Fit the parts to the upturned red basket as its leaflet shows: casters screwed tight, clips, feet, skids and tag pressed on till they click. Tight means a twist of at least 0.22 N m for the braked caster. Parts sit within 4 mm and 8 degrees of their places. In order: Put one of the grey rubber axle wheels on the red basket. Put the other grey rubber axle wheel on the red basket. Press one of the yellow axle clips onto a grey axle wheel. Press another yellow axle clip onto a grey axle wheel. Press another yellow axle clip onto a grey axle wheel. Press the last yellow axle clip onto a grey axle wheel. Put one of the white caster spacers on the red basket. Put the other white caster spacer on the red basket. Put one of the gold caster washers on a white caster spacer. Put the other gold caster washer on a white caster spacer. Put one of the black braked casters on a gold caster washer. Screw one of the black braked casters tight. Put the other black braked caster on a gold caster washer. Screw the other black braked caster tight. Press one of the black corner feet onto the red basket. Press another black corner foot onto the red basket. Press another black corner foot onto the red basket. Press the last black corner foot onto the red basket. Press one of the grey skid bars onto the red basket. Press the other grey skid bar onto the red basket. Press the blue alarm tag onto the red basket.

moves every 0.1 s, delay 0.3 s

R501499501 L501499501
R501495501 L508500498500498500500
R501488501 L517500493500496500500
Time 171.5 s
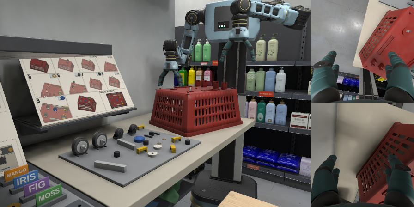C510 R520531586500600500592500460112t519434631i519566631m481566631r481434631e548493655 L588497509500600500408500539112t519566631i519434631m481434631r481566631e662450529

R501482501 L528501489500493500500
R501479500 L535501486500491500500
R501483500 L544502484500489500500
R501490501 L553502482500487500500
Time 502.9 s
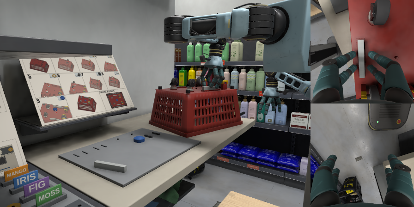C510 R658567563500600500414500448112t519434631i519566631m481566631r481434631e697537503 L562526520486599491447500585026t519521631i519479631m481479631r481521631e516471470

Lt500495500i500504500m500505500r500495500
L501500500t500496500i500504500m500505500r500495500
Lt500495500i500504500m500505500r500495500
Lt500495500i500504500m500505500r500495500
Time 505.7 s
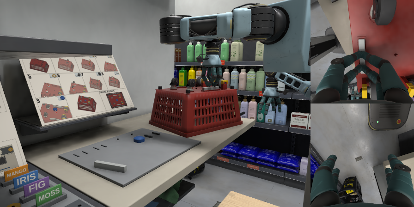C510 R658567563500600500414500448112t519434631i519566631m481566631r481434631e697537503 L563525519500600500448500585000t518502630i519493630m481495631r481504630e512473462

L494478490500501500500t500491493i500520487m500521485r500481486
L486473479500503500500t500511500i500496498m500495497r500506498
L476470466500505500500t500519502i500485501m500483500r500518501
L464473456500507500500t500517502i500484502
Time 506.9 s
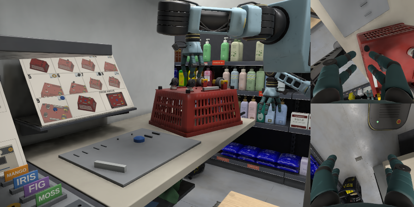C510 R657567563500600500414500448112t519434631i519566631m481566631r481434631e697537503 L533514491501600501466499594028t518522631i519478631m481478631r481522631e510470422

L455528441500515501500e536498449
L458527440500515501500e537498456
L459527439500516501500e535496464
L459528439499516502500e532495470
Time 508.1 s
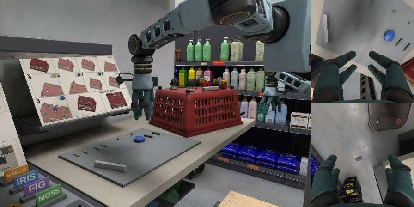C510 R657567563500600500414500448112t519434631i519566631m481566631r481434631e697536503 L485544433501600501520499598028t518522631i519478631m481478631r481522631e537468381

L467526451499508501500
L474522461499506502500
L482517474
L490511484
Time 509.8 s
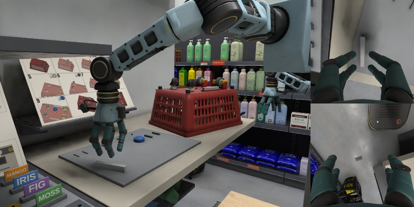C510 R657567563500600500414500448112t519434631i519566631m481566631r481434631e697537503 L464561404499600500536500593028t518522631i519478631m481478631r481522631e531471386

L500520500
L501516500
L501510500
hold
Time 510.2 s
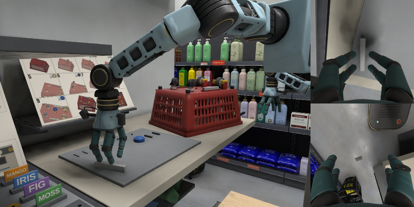C510 R657567563500600500414500448112t519434631i519566631m481566631r481434631e697537503 L464566404500600500536500593028t518522631i519478631m481478631r481522631e529473388

hold
Lt500494500i500505500m500505500r500494500
hold
Li500505500m500505500
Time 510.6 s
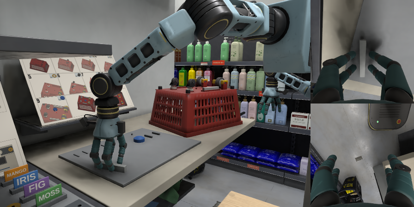C510 R657567563500600500414500448112t519434631i519566631m481566631r481434631e697537503 L464571404500600500536500593028t518522631i519478631m481478631r481522631e527474390

Lt500494500i500505500m500505500r500494500
Lt500494500i500505500m500505500r500494500
Lt500494500i500505500m500505500r500494500
Lt500498500i500505500m500505500
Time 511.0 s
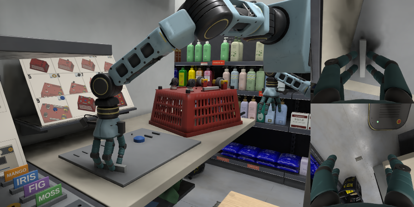C510 R657567563500600500414500448112t519434631i519566631m481566631r481434631e697537503 L464571404500600500536500593019t518517631i519482631m481482631r481517631e527474390

Lt500491496i500514494m500514494r500486494
Lt500483491i500526486m500525486r500475486
Lt500482490i500527485m500526485r500473484
Lt500484492i500523487m500523488r500476487
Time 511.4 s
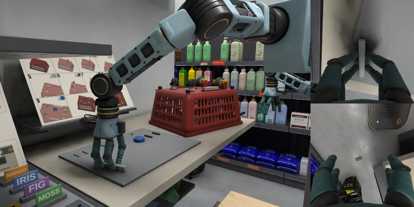C510 R657567563500600500414500448112t519434631i519566631m481566631r481434631e697537503 L464571404500600500536500593011t518513632i519485632m481486632r481513632e527474390

Li500524486m500524487r500476486
Lt500482491i500527484m500527485r500473484
Lt500481490i500529483m500528483r500472483
L502498500i500530482m500530482r500470481
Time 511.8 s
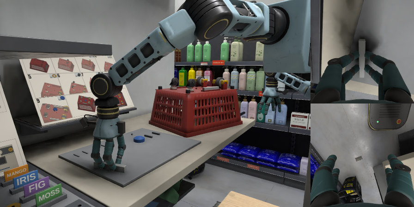C510 R657567563500600500414500448112t519434631i519566631m481566631r481434631e697537503 L464571404500600500536500593008t518511630i519487631m481487631r481511631e527474390

L502493501
L503486504t500480490
L509480516500499500500
L515475529500497500500
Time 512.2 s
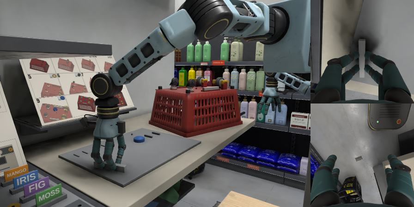C510 R657567563500600500414500448112t519434631i519566631m481566631r481434631e697537503 L464571404500600500536500593008t518511630i519487631m481487631r481511631e527474390

L521471545500494500500e510494490
L526468557500492499500e508497492
L529467564500491499500
L530467566500490499500
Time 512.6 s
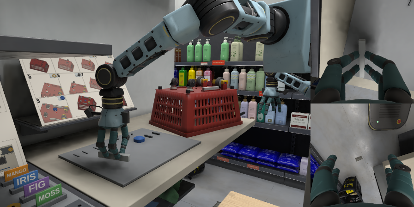C510 R657567563500600500414500448112t519434631i519566631m481566631r481434631e697537503 L467564410499600500534500594008t518511630i519487631m481487631r481511631e529472387

L531467567500489499500
L531467568500488499500
L532467568500487498500
L532467568500487498500
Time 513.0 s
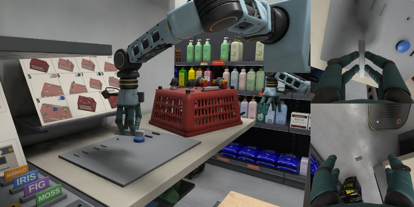C510 R657567563500600500414500448112t519434631i519566631m481566631r481434631e697537503 L476553432499600499523501597008t518511630i519487631m481487631r481511631e531470386

L532466568500487498500
L531466567500486499500
L531467567500486499500
L531467567500486499500
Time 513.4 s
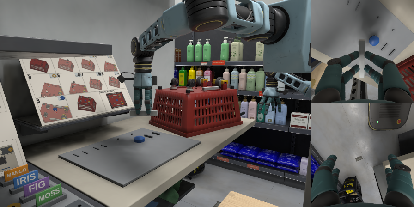C510 R657567563500600500414500448112t519434631i519566631m481566631r481434631e697537503 L487541456500600499508501600008t518511630i519487631m481487631r481511631e526470391

L532467567500486499500
L531467566500485499500
Re500500500 L532467566500485499500e480495560
L531468566500486499500e484491563
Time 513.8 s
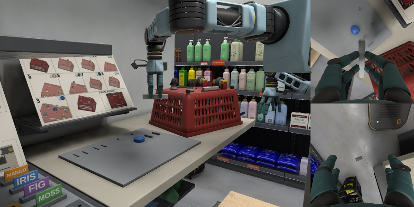C510 R657567563500600500414500448112t519434631i519566631m481566631r481434631e697537503 L498530479501600498491502600008t518511630i519487631m481487631r481511631e517471404

L531468566500486499500
L531469567501487500500
L531471568501487500500
L531474569501487500500
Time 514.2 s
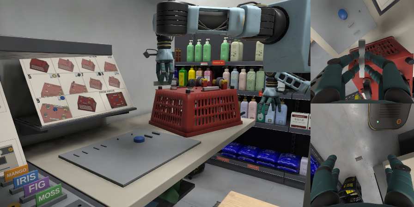C510 R657567563500600500414500448112t519434631i519566631m481566631r481434631e697537503 L508518503503600498473502596008t518511630i519487631m481487631r481511631e509470424

L531479570501488499500
L531486570501489500500
L531498567501490500500
L531511561501491500500
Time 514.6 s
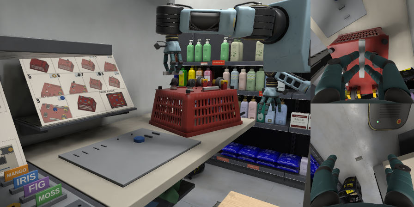C510 R657567563500600500414500448112t519434631i519566631m481566631r481434631e697537503 L519509527504600498458503591008t518511630i519487631m481487631r481511631e509466449

L527526549502492500500
L522535537502494500500
L514534523502496501500
L508527511
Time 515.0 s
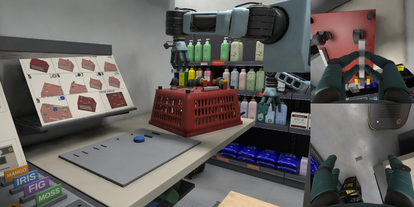C510 R658567563500600500414500448112t519434631i519566631m481566631r481434631e697537503 L530509550505600498447504585008t518511630i519487631m481487631r481511631e518464473

L503516503
hold
L500501499
hold
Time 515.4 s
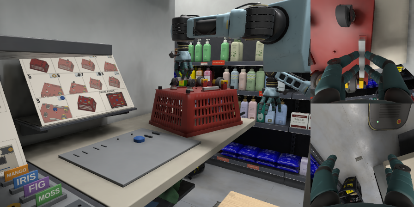C510 R658567563500600500414500448112t519434631i519566631m481566631r481434631e697537503 L536519559504600499443503582008t518511630i519487631m481487631r481511631e525468482

hold
Lt500481490m500530481
hold
L500500498
hold
L499500498i500531481m500531481r500469480
hold
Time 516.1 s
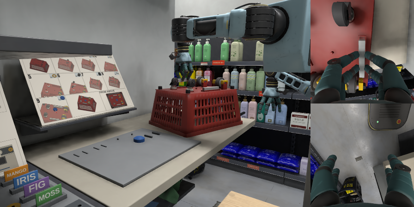C510 R658567563500600500414500448112t519434631i519566631m481566631r481434631e697537503 L536520559504600500444502582008t518511630i519487631m481488631r481511631e525469482

L500499498
hold
hold
L500503499499500502500
L500508499497500505500
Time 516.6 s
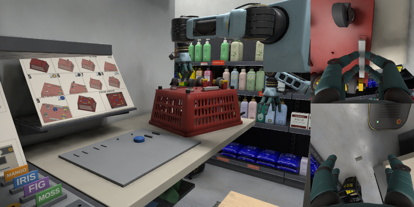C510 R658567563500600500414500448112t519434631i519566631m481566631r481434631e697537503 L535521558504600500444502582008t518511630i519487631m481488631r481511631e525469482

L501512500494501509500
L502513500492501512500
L502513500493501510500
L502512499
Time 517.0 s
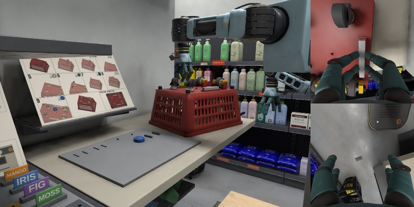C510 R658567563500600500414500448112t519434631i519566631m481566631r481434631e697537503 L535522558501600498443502582008t518511630i519487631m481488631r481511631e525470483

L501510499498500503500
L500510498
L500510498
L500511499
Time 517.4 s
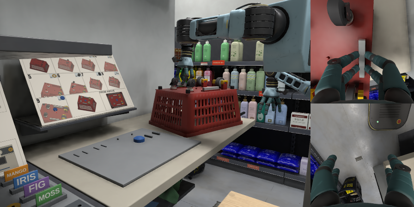C510 R658567563500600500414500448112t519434631i519566631m481566631r481434631e697537503 L536527559490599490444503583008t518511630i519487631m481488631r481511631e530470487

L500510499t500480489i500533479m500532479r500468479
Lt500477487i500534478m500533479r500467478
L500505499t500476486i500535476m500534478r500465477
L500502499i500536475m500535477r500464476
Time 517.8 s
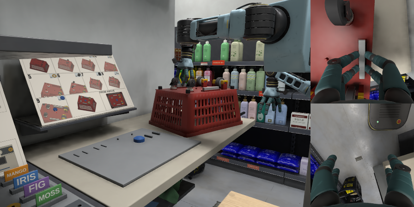C510 R658567563500600500414500448112t519434631i519566631m481566631r481434631e697537503 L536528558490599491444502583008t518511630i519487631m481488630r481511630e530471488

L500501499t500475485i500537474m500536476r500464475
L500501499
hold
hold
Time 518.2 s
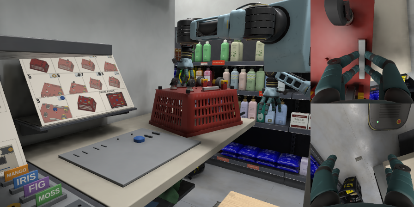C510 R658567563500600500414500448112t519434631i519566631m481566631r481434631e697537503 L536528558490599491444502583007t518511630i519487631m481488630r481511630e530471488

L500497499
L500492499
L501489499497500504500
L501488499494499508500
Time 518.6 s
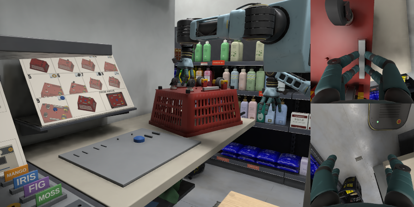C510 R658567563500600500414500448112t519434631i519566631m481566631r481434631e697537503 L536528559490599490444502583007t518511630i519487631m481488630r481511630e530471488

L502489500489499514500
L503491501486498517500
L504493501487499516500
L503494501491499513500m500537474
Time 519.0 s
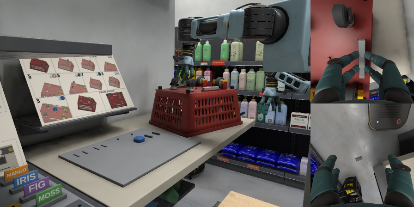C510 R658567563500600500414500448112t519434631i519566631m481566631r481434631e697537503 L535524559484598486443503582007t518511630i519487631m481488630r481511630e532469489

L502495499495500508500
L500497498
hold
hold
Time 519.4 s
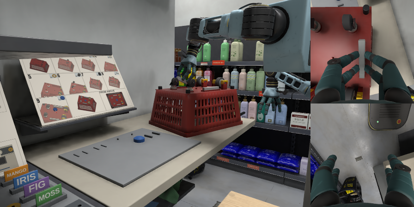C510 R658567564500600500414500448112t519434631i519566631m481566631r481434631e697537503 L536522559468591472441504581007t518511630i519487631m481488630r481511630e544468497

hold
L500500499501500498500
L500499498504500495500
L499499497508500489500
L497498496513501483500
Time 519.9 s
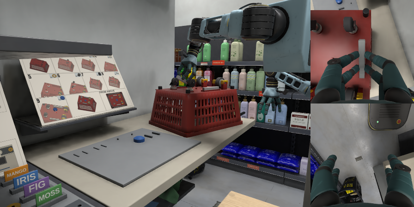C510 R658567563500600500414500448112t519434631i519566631m481566631r481434631e697537503 L536522559466590471442504581007t518511630i519487631m481488630r481511630e545468498

L497498496515501479500
L497498496516501478500
L498498497513500481500e472503474
L498498498509500487500
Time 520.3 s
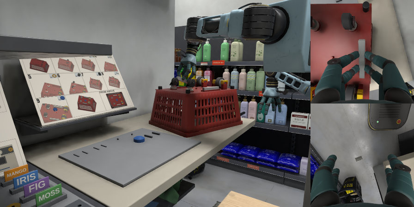C510 R658567563500600500414500448112t519434631i519566631m481566631r481434631e697537503 L536522559476595479442504582007t518511630i519487631m481488630r481511630e539467494

L499498498505500493500
hold
hold
L501500499500500499500
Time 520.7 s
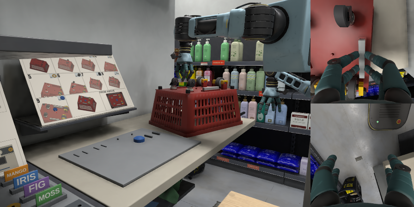C510 R658567563500600500414500448112t519434631i519566631m481566631r481434631e697536503 L536521559498600494444504583007t518511630i519487631m481488630r481511630e528468486

hold
hold
L501503499499500502500
L501507499498500504500
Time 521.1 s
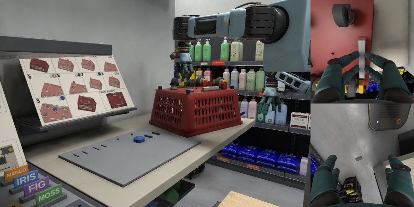C510 R658567563500600500414500448112t519434631i519566631m481566631r481434631e697536502 L536521559501600496444504583007t518511630i519487631m481488630r481511630e526468484

L501511499497500507500
L500512499496500508500
L501511499497500506500
L501510499
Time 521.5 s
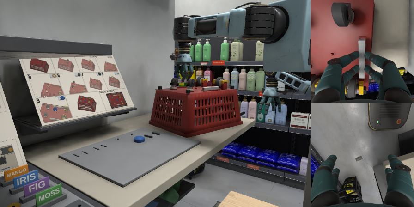C510 R658567563500600500414500448112t519434631i519566631m481566631r481434631e697536502 L536522559499600495444504583007t518511630i519487631m481488630r481511630e527468485

L500509499
L500508498500500501500
L500508498
L500508498
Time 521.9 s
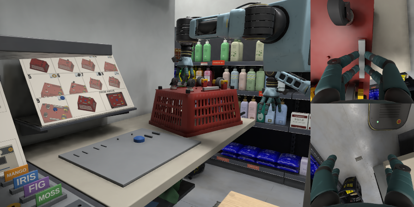C510 R658567563500600500414500448112t519434631i519566631m481566631r481434631e697536502 L536527559492599491444503583007t518511630i519487631m481488630r481511630e529469487

L500508499
L500507499
L500503499i500538473m500537474r500463474
L500499499
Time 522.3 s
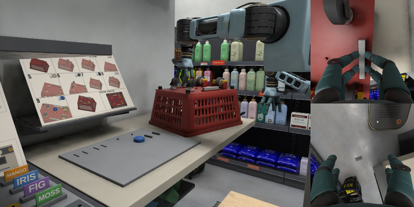C510 R658567563500600500414500448112t519434631i519566631m481566631r481434631e697536503 L536528559492599492444502583007t518511630i519487631m481488630r481511630e529470487

L500498499
hold
L500500498
hold
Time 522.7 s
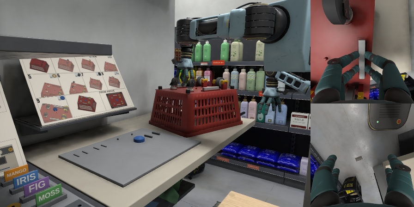C510 R658567563500600500414500448112t519434631i519566631m481566631r481434631e697536503 L536528559492599492444502583007t518511630i519487631m481488630r481511630e529470487

hold
L500495499500500500500
L500490499501500500500
L500486499503500498500
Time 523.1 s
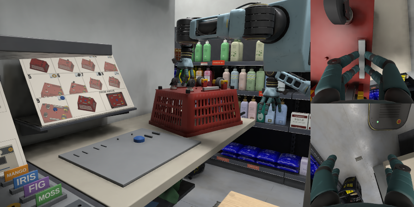C510 R658567563500600500414500448112t519434631i519566631m481566631r481434631e697536503 L536528559492599491444502583007t518511630i519487631m481488630r481511630e530470487

L500484498506500497500
L500485497508500495500
L500488497508500495500
L500492498
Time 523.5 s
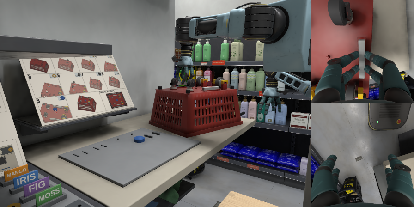C510 R658567563500600500414500448112t519434631i519566631m481566631r481434631e697536503 L536525559493600493444501583007t518511630i519487631m481488630r481511630e529469487

hold
hold
hold
hold
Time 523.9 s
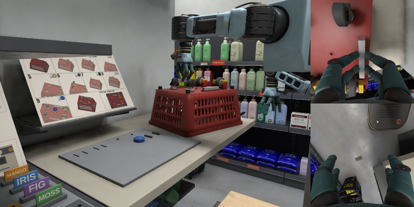C510 R658567563500600500414500448112t519434631i519566631m481566631r481434631e697536502 L536521559498600501444497583007t518511630i519487631m481488630r481511630e525468482

L500504498
L500509498
L500514499499500499500
L500515499
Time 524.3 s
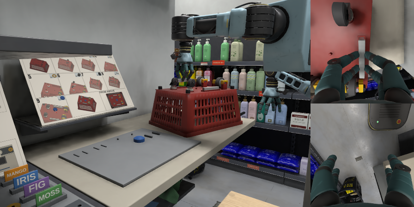C510 R658567563500600500414500448112t519434631i519566631m481566631r481434631e697536503 L536521559498600501444498583007t518511630i519487631m481488630r481511630e524468482

L500513499499500499500
L500511499
L500509499
L501508499
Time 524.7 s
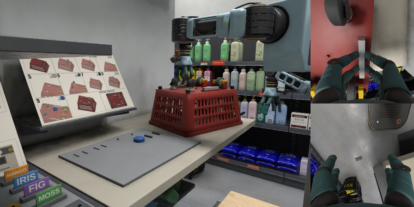C510 R658567563500600500414500448112t519434631i519566631m481566631r481434631e697536502 L536526559499600500444499583007t518511630i519487631m481488630r481511630e525470482

L501508499
L500508499
hold
Lm500538473r500462473
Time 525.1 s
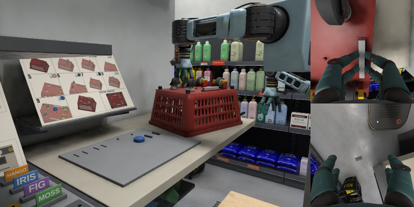C510 R658567563500600500414500448112t519434631i519566631m481566631r481434631e697536502 L536529559499600500444499583007t518511630i519487631m481488630r481511630e525471483

L500503499i500538473m500538472r500462472
L500499499r500461471
Lt500474485
hold
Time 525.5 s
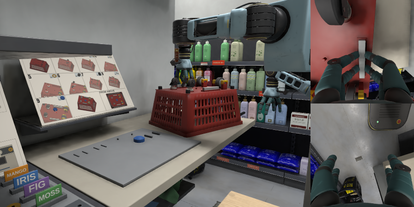C510 R658567563500600500414500448112t519434631i519566631m481566631r481434631e697536503 L536529559499600500444499583007t518511630i519488630m481488630r481511630e525472483

hold
Lt500480489i500531481m500531480r500469480
Lt500493497i500511495m500512495r500488495
Lt500501500i500499500m500499500r500501500
Lt500503500i500497500m500497500r500503500
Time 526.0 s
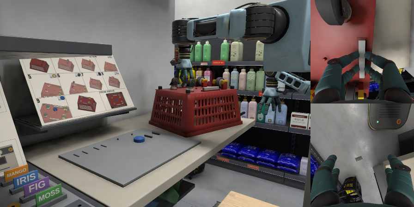C510 R658567563500600500414500448112t519434631i519566631m481566631r481434631e697536503 L536529559499600500444500583009t518512630i519487630m481487630r481512630e525472483

Lt500505500i500495500m500495500r500505500
Lt500508500i500493500m500493500r500507500
Lm500493500r500507500
L501499499m500496501
L501498499t500502501
L501493499r500501501
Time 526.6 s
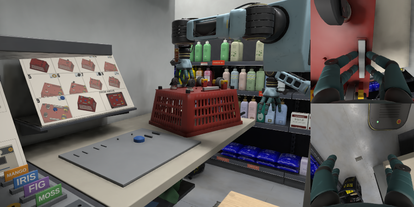C510 R658567563500600500414500448112t519434631i519566631m481566631r481434631e697536503 L536529559499600500444499583021t518518630i519481631m481482630r481517630e525472483

L500486497t500507500i500493500m500493500r500507500
L497476490t500510500i500490500m500490500r500510500
L493468480m500491500r500509500
L487460465
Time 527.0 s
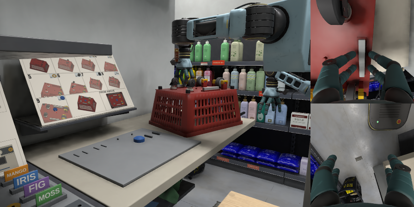C510 R658567563500600500414500448112t519434631i519566631m481566631r481434631e697536502 L536527559499600500444499583027t518521631i519478631m481479631r481521631e525471483

L482456452
L476462441
L471474434
L466492432
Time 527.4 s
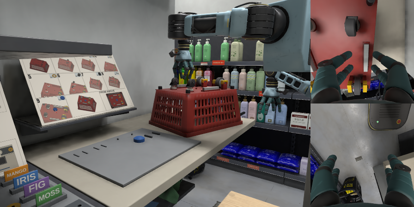C510 R658567563500600500414500448112t519434631i519566631m481566631r481434631e697536502 L533516551499600501444499583046t518531631i519469631m481470631r481530631e521467477

L464510432498500499500
L463526435
L463536438
L463541441
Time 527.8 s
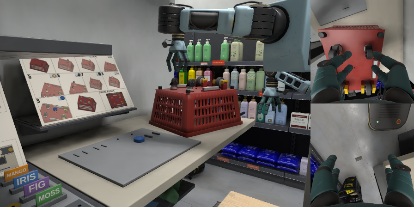C510 R658567563500600500414500448112t519434631i519566631m481566631r481434631e697536503 L522508529499600502444498583046t518531631i519469631m481469631r481531631e511465457

L464543442
L465545443
L465547444
L465547446500500500500
